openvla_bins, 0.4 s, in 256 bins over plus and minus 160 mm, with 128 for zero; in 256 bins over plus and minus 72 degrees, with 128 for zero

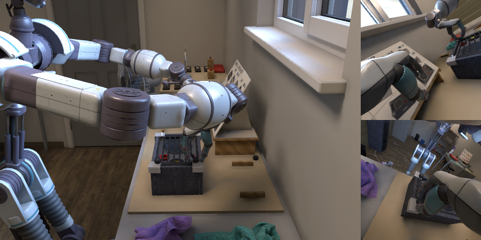R 57 133 1242, 0 93 36, -97 -9 22, 16, tips 21 39 153, 34 76 155, 9 76 154. L 107 -52 1643, 34 94 -1, -56 21 80, 58, tips 22 -18 153, 34 -97 155, 9 -97 155. Base. Camera 1588, -3 -93 -37

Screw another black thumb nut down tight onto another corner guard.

127 129 128 130 207 158 1 129 132 126 128 124 127 128 126 128 128 128 128 128 128 128 125 128 128 128 128 128 128 128 128 128 128 128 128
